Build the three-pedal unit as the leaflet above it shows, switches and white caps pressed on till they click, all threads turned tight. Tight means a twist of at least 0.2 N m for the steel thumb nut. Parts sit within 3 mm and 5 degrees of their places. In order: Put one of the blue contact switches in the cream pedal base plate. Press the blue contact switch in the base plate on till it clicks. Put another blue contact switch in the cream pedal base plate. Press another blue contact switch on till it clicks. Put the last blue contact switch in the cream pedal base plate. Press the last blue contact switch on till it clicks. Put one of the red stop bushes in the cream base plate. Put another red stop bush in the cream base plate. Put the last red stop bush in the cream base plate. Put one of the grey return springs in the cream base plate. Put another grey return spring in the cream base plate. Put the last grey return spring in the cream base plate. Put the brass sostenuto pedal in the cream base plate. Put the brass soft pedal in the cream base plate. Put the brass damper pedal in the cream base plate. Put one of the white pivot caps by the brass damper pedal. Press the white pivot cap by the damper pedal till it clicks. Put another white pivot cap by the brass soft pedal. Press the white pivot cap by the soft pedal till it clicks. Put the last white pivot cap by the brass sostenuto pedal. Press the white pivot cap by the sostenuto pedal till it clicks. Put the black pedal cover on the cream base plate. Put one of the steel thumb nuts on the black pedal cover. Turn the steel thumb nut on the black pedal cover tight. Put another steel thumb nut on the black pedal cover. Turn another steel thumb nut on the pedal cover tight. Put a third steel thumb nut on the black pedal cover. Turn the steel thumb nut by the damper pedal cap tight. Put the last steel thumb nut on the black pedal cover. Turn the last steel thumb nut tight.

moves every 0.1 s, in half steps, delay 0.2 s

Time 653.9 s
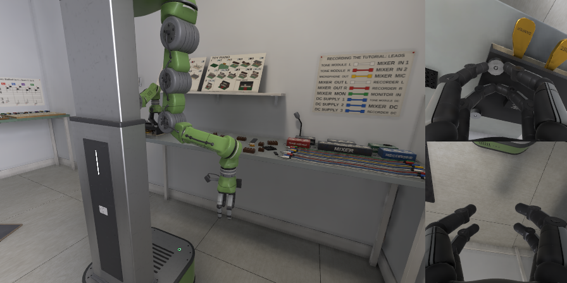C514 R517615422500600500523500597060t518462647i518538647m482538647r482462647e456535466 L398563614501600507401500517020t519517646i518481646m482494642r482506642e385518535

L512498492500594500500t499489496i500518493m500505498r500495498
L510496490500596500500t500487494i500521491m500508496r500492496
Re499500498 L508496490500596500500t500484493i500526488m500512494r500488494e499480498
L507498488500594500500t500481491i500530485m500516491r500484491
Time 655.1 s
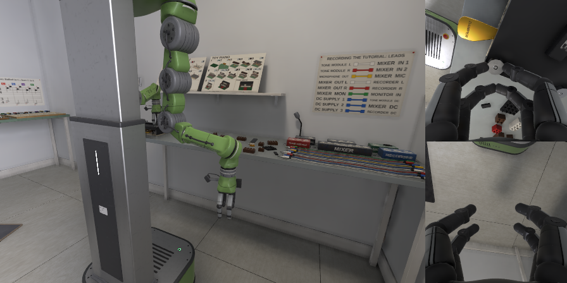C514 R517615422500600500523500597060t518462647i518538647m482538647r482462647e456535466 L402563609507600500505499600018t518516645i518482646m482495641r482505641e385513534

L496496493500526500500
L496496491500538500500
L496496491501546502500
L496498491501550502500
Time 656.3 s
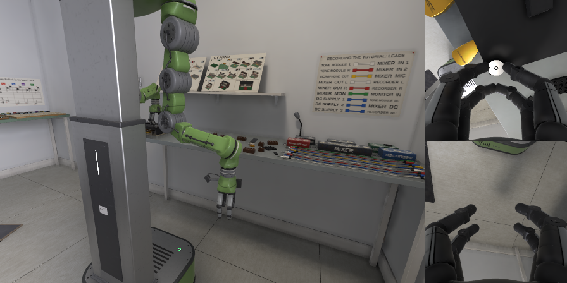C514 R517615422500600500523500597060t518462647i518538647m482538647r482462647e456535466 L400563606504600496576499565018t520517645i518482646m482495641r482505641e384509533

Lt499477488i500535480m500522486r500478486
Lt499489496i500517493m500511495r500490495
Lt500501500i500500501m500500501r500500501
Li500499500m500499500r500501500
Lt500501500i500498500m500499500r500501500
Lt500501499i500498499m500499499r500501499
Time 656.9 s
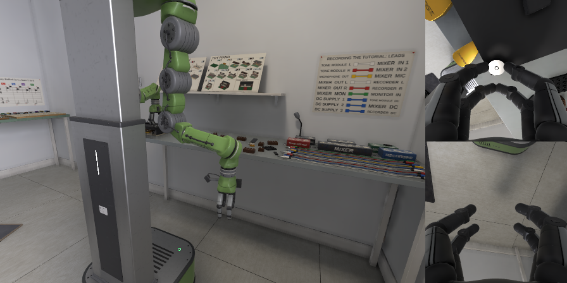C514 R517615422500600500523500597060t518462647i518538647m482538647r482462647e456535466 L400563606504600496577499564022t520519646i518481647m482494642r482506642e385509533

Lt500502500i500496500m500497500r500503500
Lt499506500i500495500m500488502r500512502
Lm500486504r500514504
Lt499503501m500487504r500513504
Lm500492502
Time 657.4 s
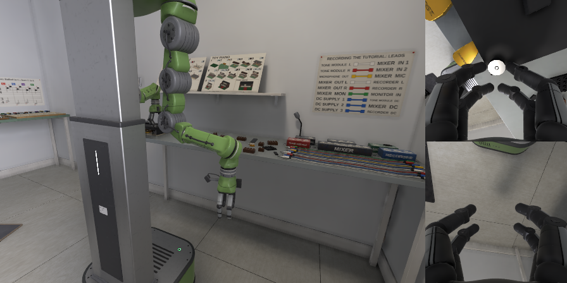C514 R517615422500600500523500597060t518462647i518538647m482538647r482462647e456535466 L400563606504600496577500563031t520524646i518477646m482487643r482513643e385509533

L500492500r500504501
L498486501m500498500
L498480501r500502500
L497474499t499501500i500499500m500498500r500503500
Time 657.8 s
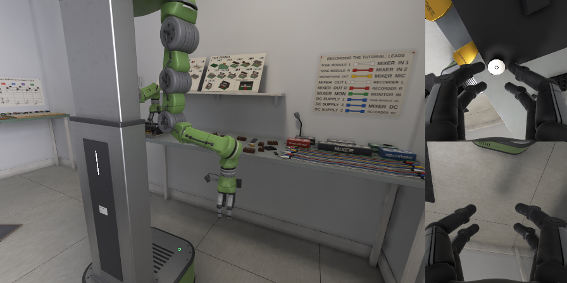C514 R517615422500600500523500597060t518462647i518538647m482538647r482462647e456535466 L400562606504600496577500563034t519525647i518475646m482476646r482523646e385509533

L498468497t499507500i500493500m500492500r500508500
L498460497503500501500t500512500i500488500m500487500r500513500
L497452492t500511500i500489500m500488500
L494442485501500502500
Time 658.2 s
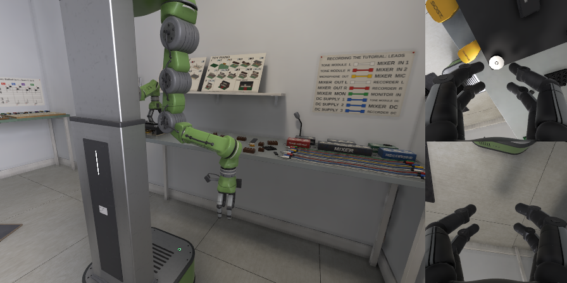C514 R517615422500600500523500597060t518462647i518538647m482538647r482462647e456535466 L400557606504600496577499563041t518529647i518472646m482472646r482529646e385506534

L490438478502500503500
L487438470503500505500
L486442469503500505500
L487448470502500503500
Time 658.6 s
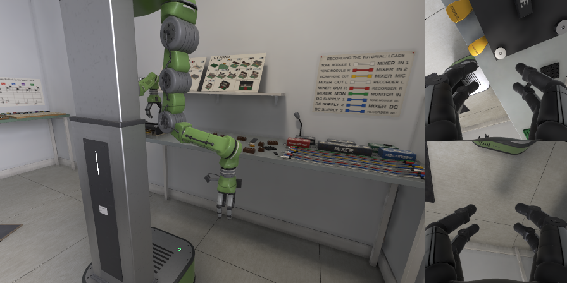C514 R517615422500600500523500597060t518462647i518538647m482538647r482462647e456535466 L398544603503600499577499563059t518538647i518463646m482462646r482537646e384502531

L490460478e496482483
L494474485499500503500e499492491
L497488492e501498497
L498496497
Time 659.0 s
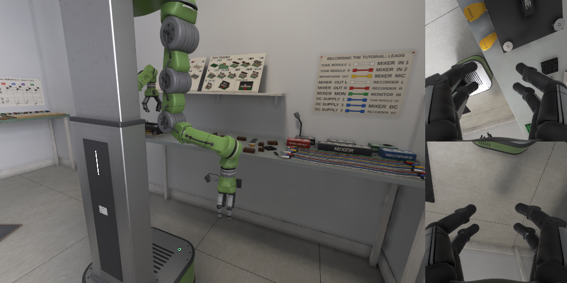C514 R517615421500600500523500597060t518462647i518538647m482538647r482462647e456535466 L396535598501600501577499563059t518538647i518463646m482462646r482538646e383497525

hold
hold
hold
hold
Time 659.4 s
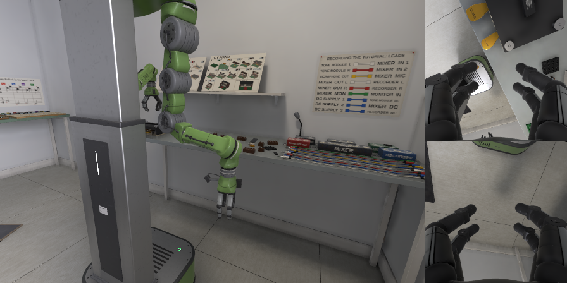C514 R517615422500600500523500597060t518462647i518538647m482538647r482462647e456535466 L395534597500600501577500563059t518538647i518463646m482462646r482538646e383496525

hold
hold
hold
hold
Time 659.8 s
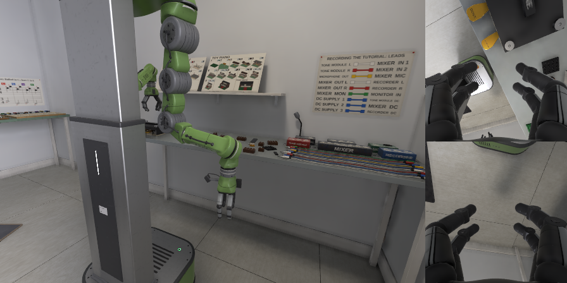C514 R517615422500600500523500597060t518462647i518538647m482538647r482462647e456535466 L395534597500600501577500563059t518538647i518463646m482462646r482538646e383496525

hold
hold
hold
hold
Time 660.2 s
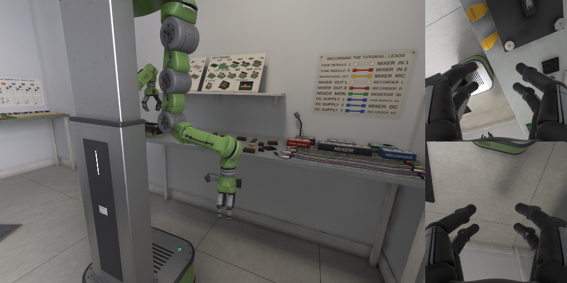C514 R517615422500600500523500597060t518462647i518538647m482538647r482462647e456535466 L395534597500600501577500563059t518538647i518463646m482462646r482538646e383496525

done
